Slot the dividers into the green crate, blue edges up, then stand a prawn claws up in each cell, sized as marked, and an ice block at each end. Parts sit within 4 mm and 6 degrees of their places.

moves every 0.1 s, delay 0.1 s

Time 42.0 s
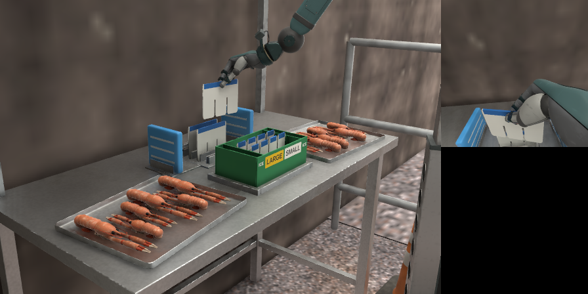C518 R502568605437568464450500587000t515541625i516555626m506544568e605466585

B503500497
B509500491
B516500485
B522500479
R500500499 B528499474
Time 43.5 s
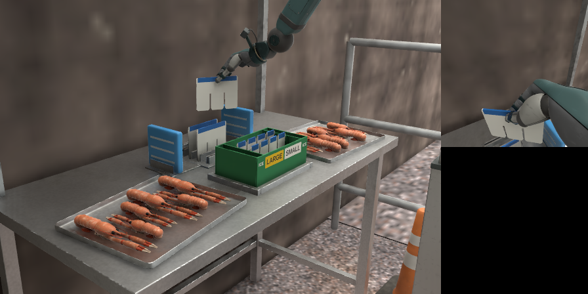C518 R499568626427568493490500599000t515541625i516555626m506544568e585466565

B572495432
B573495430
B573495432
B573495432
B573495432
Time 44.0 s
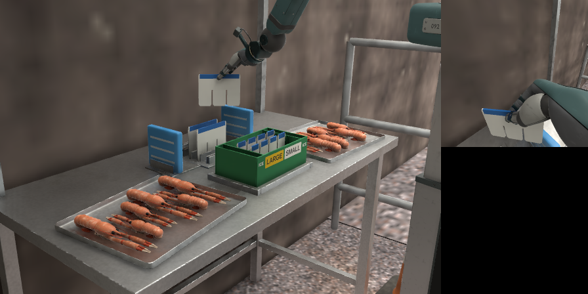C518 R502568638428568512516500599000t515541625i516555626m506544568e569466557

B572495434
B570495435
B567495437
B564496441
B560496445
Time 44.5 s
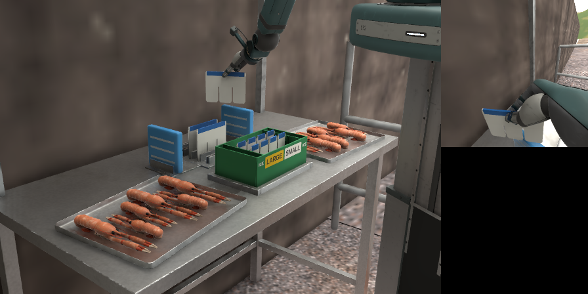C518 R507568648433568529540500592000t515541625i516555626m506544568e552466554

B557496447
R501500500 B553497451
B547497458
R500500500 B542498462
B537498467
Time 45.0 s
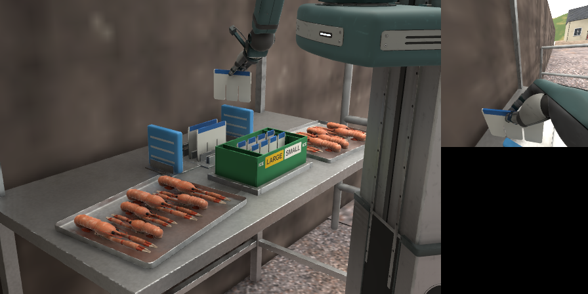C518 R513568655440568541556500583000t515541625i516555626m506544568e540466554

B532498473
B526499479
R500500500 B519499488
B512499492
R501499500 B506499495
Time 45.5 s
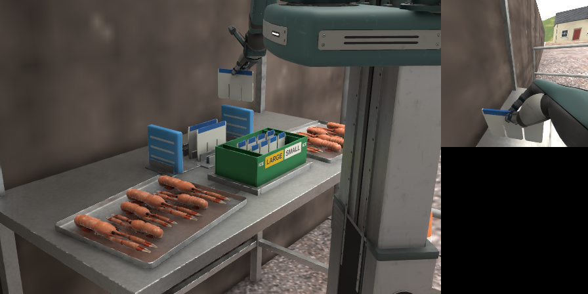C518 R514568658443568546563500578000t515541625i516555626m506544568e534466555

hold
hold
hold
hold
hold
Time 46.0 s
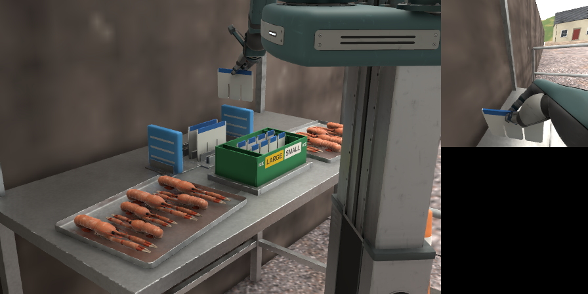C518 R514568658443568546563500578000t515541625i516555626m506544568e533466555

hold
hold
hold
hold
R501495491
R502492480
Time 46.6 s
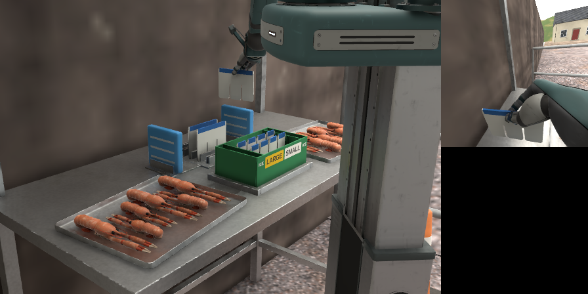C518 R515568658443568546563500578000t515541625i516555626m506544568e533465555

R504497466501501501500
R504505455501501502500
R504508449501501502500
R504508448500501502500
R504507447500501502500
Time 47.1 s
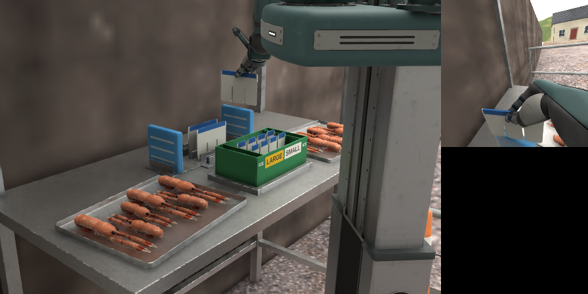C518 R517568636442566548564500577000t515541625i516555626m506544568e534455552

R504505447i501494498
R504503447501501501500i501493498
R504500447501501502500
R503498446t500506498
R503496447500501502500
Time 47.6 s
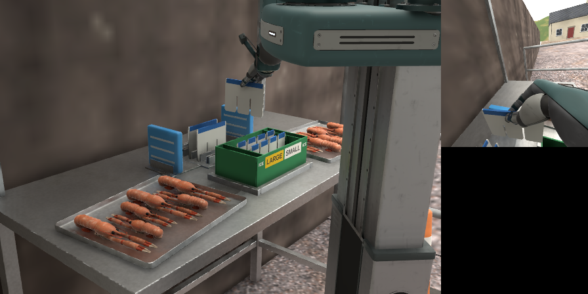C518 R520569608442564550566501575000t515540625i516554626m506544568e534450550

R504495447
R504495447501501501500
R504495448501501501500
R504497449
R504506453500501501500
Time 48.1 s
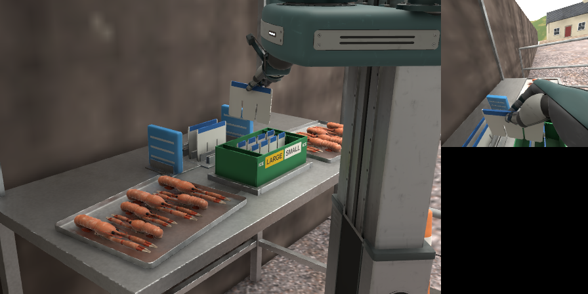C518 R523566580441562552567502574000t515540625i516554626m506544568e535451551

R504516461
R502522477
R500522491
R500514498
hold
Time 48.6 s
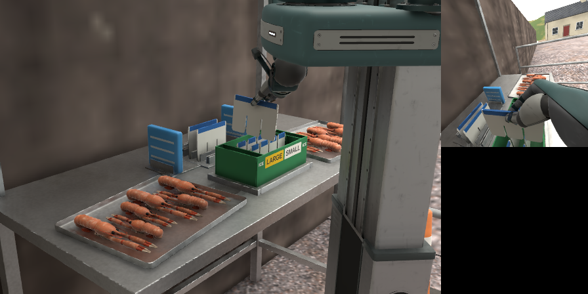C518 R525575566441562552567502574000t515540625i516554626m506544568e535465555

hold
R500500500
hold
R500501503497501502500
R501501506493502503500
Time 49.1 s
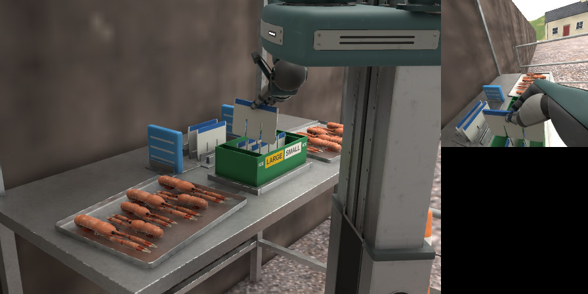C518 R525576566441562552568503574000t515540625i516554626m506544568e535465555

R501502507491502502500
R501502507492502502500
R501502506493502502500
R501503505494502502500
R501506503496501501500
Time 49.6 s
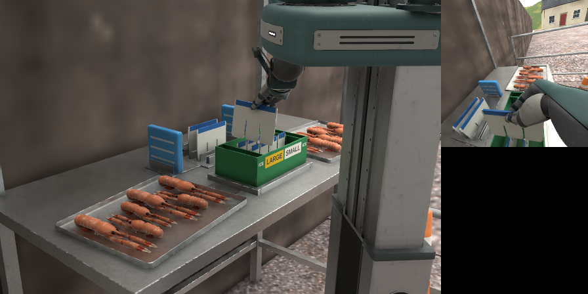C518 R525577569440566546570516569000t515540625i516554626m506544568e535457553

R501509500
R501510500
R501511500
R500515500500500500500
R500519500
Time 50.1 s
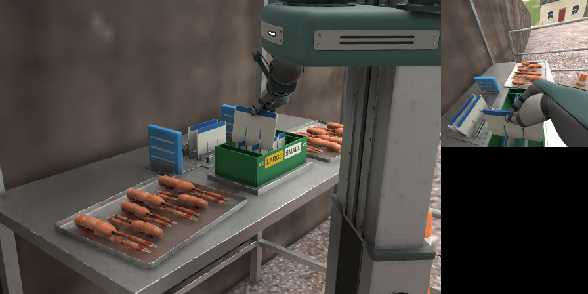C518 R525582569440567544571518568000t515540625i516554626m506544568e535462554

R500519500
R500517500
R500513499
R500511499
R499510498
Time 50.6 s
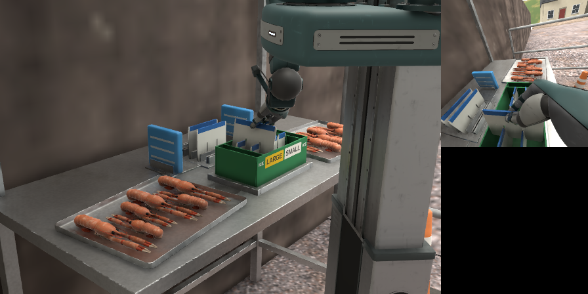C518 R525591569440567544571518568000t515540625i516554626m506544568e535471556

R498509497
R498511497499500500500
R498515498
R499519499500500500500
R500520499
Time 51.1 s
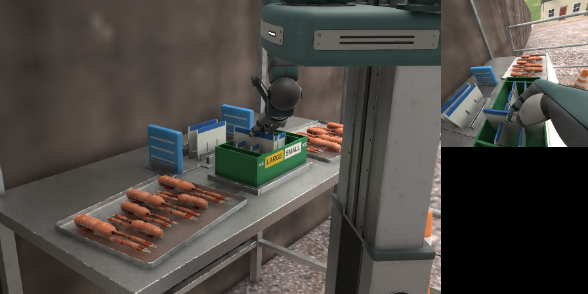C518 R524598568439567544570519569000t515540625i516554626m506544568e534479556

R500516500
R500511500
R500506500
hold
Rt501506498i501496498
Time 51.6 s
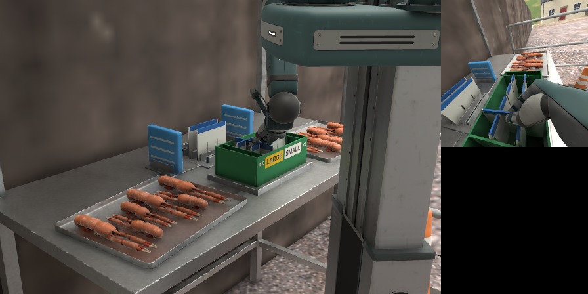C518 R524604568439566544570518569000t515540625i516553626m506544568e534484556

hold
R500500500500500500500 B500500500
hold
hold
hold
R500500500
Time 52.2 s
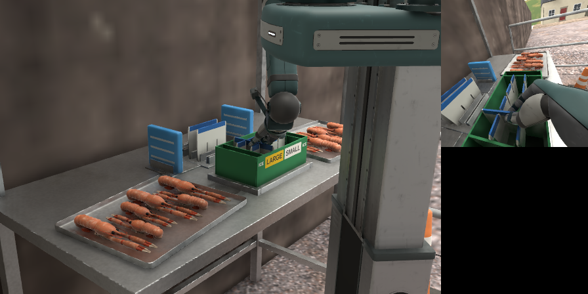C518 R524604569440566544570518569000t515540625i517553625m506544568e534484556

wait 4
Rt500503499i500498499
Rt500499500i500501500
Rt500498500i500503500
Rt500496500i499505500
Rt500492499i499509500m500500502
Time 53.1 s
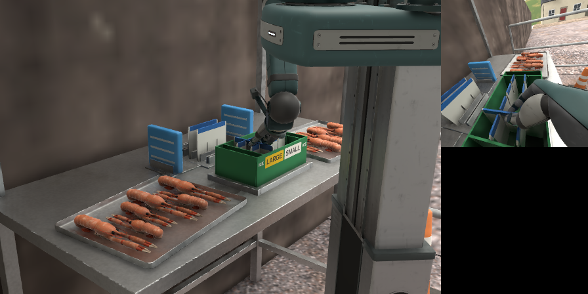C518 R524604569440567544570518569000t515537625i517554625m506544568e534484556

Rt500494499i498511500m500499503
Rt500497499i498511501m500499504
Ri497511502m500499503
R500497499i497510502m500500502
R500491498m500500502
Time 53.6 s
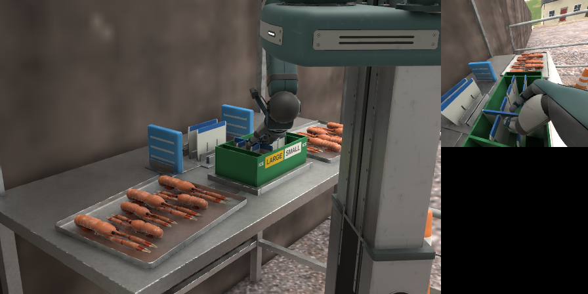C518 R524603569440567544570518569006t515532624i516563625m506543572e534483556

R500484498i498507501m500501502
R500477499i499501500
R499477500i501495500
R499482500i501493499
R500489500
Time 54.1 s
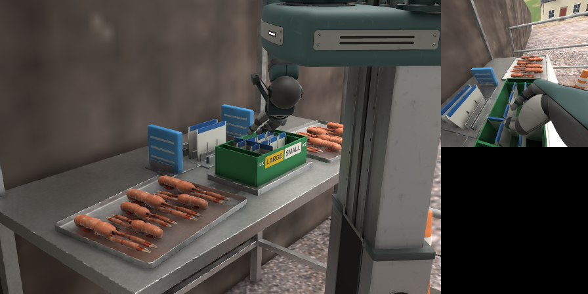C518 R524593568440567544570518569007t515532624i515564626m506544574e534473556

hold
hold
R499500500
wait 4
R499500500
B496500503
B491500509
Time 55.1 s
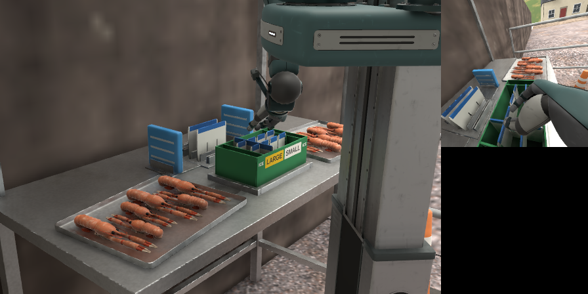C518 R524592568439566544570518569006t515532624i516562625m506544574e534472556

B484500514
B478500518
B471500522
B466500527
B460499533
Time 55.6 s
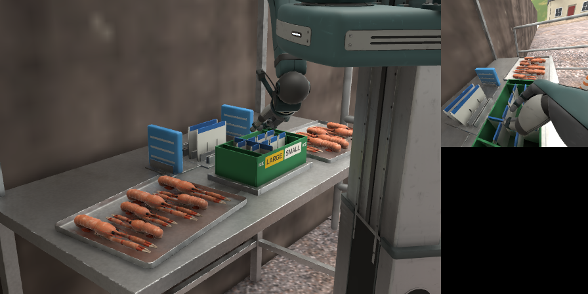C518 R527592566436566539564518574006t515532624i516562625m506544574e540472555

B455499540
B450498544
R500500500 B446498549
B442498554
B438497558
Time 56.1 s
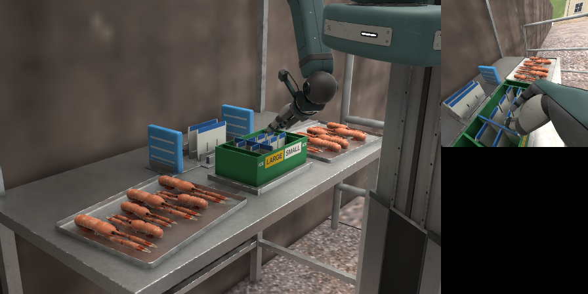C518 R538592564430566528551518584006t515532624i516562625m506544574e553472555

B434497562
B432496563
B430496566
B428496567
B427496567
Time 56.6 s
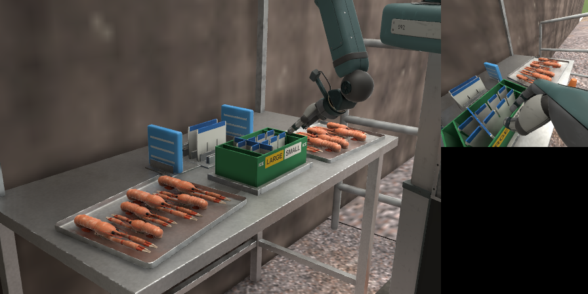C518 R553592564426566510530518594006t515532624i516562625m506544574e570472558

B427495570
B427495570
B427495567
B428495565
B430495564
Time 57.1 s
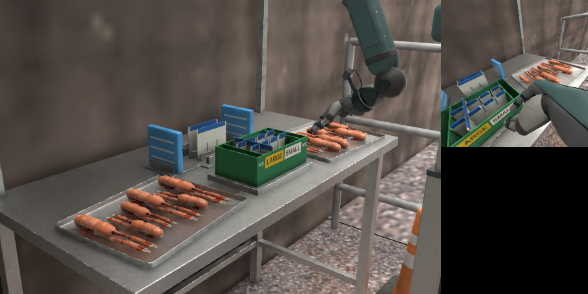C518 R568592567426566491504518598006t515532624i516562625m506544574e586472566

B432496562
B435496559
B439496557
B442496553
B446497548
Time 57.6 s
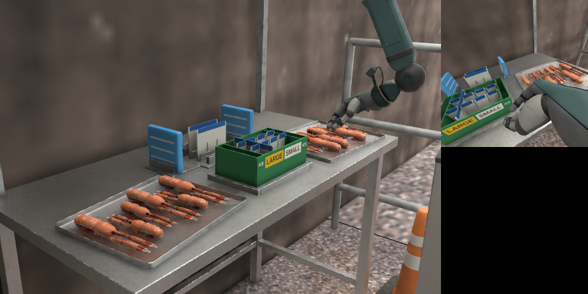C518 R581592574430566474481518596006t515532624i516562625m506544574e598472576

B451497543
B456498538
B461498532
B467499527
B473499522
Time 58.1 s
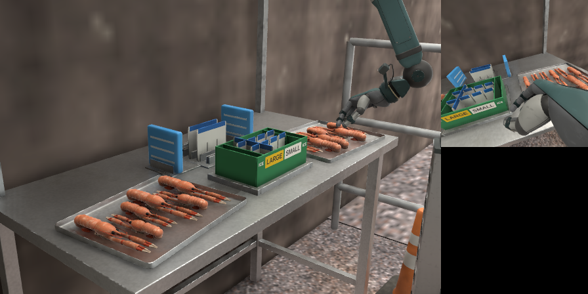C518 R589592580435566463466518592006t515532624i516562625m506544574e605472584

B479499516
R499500500 B485499511
B491499506
hold
R500500499
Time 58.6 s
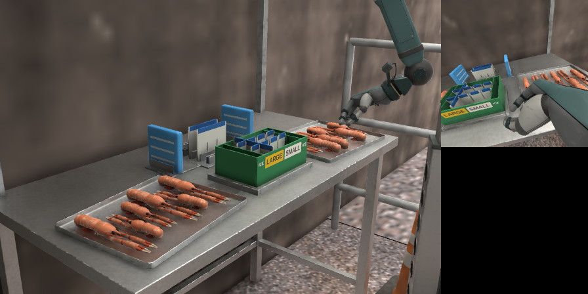C518 R591592584437566460461518590006t515532624i516562625m506544574e607472588

hold
hold
hold
hold
hold
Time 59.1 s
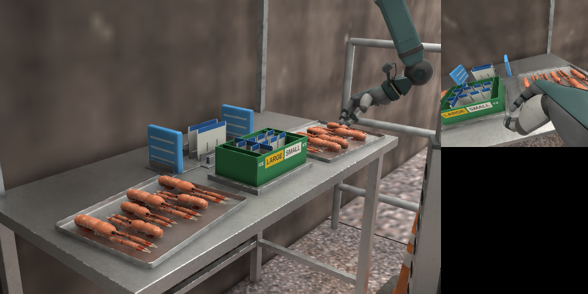C518 R591592583437566460461518590006t515532624i516562625m506544574e607472588

hold
hold
R495490501t500499500i500501500 B500500500
R488481503501499500500
R474483507502498500500
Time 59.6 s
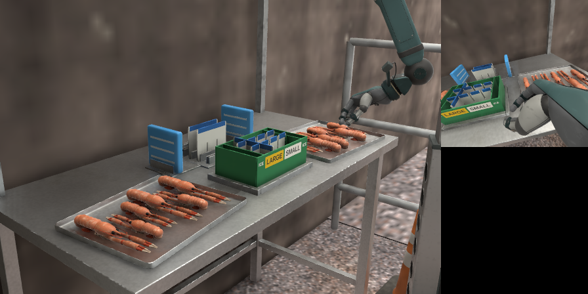C518 R589589583437566459461518590007t515531624i516562625m506544574e607467588

R461492511502498499500
R453501514503498499500
R450506515503497499500
R450508515503497499500
R451508515503497499500
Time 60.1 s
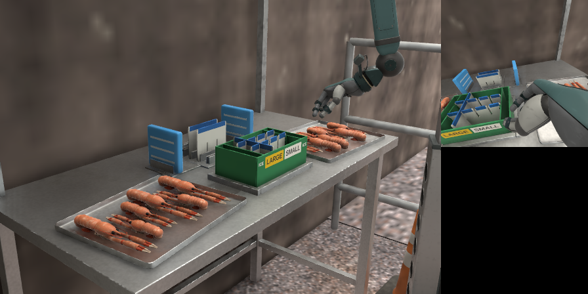C518 R567588590440569460457514589008t515531624i516563625m506544574e608462587

R452508515504497499500
R451507515503497500500
R451504516503498500500
R451501516504497499500
R450498516504497499500
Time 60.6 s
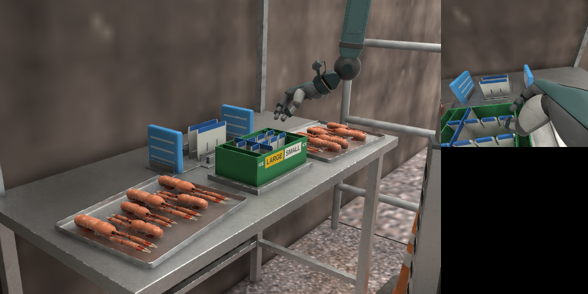C518 R540592597443572461453510588008t515531624i516563625m506544574e607468587

R451495516503497499500
R451492516504497500500
R452489515504497500500
R452488515504497499500
R452488515504497499500
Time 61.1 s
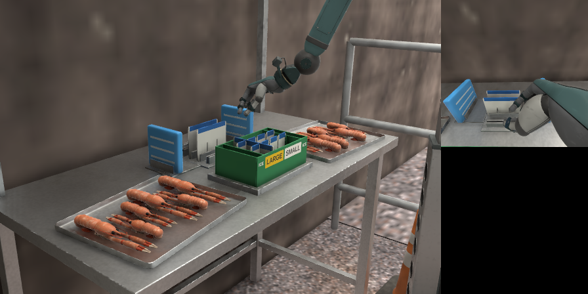C518 R513588605446576463448505585008t515531624i516563625m506544574e606477587

R454494515504497500500
R459502513504497500500
R476511508503498500500
R492516504
R499513502
